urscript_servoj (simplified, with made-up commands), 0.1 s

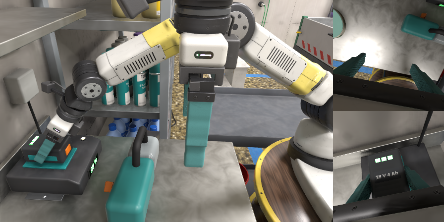R joints -9 53 3 64 -31 32 29, 889 -50 96, 58 0 -82, 0 -100 0, 72. L joints -11 5 -6 92 -9 84 6, 508 175 336, 0 0 -100, 0 -100 0, 110. Camera 536 468 537, 3 -86 -50, -100 -5 2
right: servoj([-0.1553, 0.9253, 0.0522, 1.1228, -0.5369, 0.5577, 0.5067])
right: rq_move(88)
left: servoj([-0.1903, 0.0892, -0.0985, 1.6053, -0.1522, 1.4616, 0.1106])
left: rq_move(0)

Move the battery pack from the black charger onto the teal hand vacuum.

right: servoj([-0.1513, 0.8819, 0.0795, 1.1178, -0.5221, 0.6082, 0.4677])
right: rq_move(112)
